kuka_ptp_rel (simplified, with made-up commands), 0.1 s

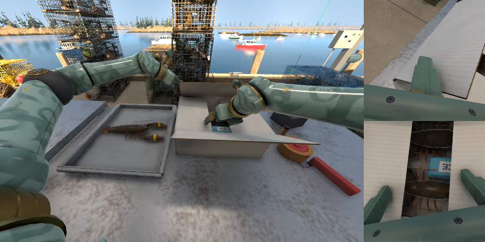R joints 126 3 -109 77 -103 53 22, 650 110 902, 44 41 -80, 69 -73 1, 110. L joints 122 58 -102 76 -68 47 -46, 733 325 977, 66 -52 -55, -62 -78 -1, 0. Torso joints 161. Base. Head 31 38. Camera 227 44 1204, 68 40 -61, 51 -86 0

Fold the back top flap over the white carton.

R: GRIP(110.0)
L: PTP_REL {A1 0.97, A2 -0.01, A3 -1.73, A4 2.36, A5 -2.66, A6 0.53, A7 3.21}
L: GRIP(0.3)
